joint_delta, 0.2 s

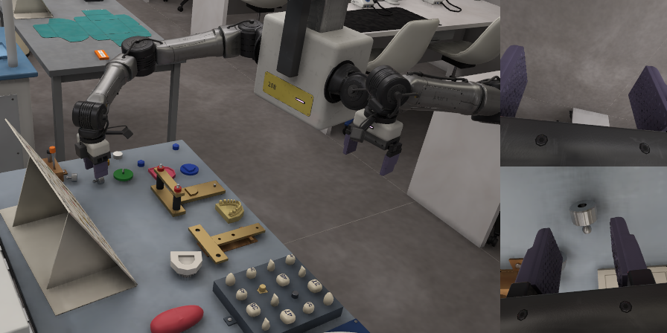R joints 81 26 -94 64 -90 83 40, 639 -190 56, -9 1 -100, 3 100 1, 46. L joints 19 108 -1 118 114 -97 26, 333 474 346, 0 0 -100, 0 -100 0, 94. Torso joints 346. Base. Camera 1318 1039 948, -63 -58 -52, -73 67 13

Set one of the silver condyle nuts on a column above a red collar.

R499499499499499499500500 B500500500
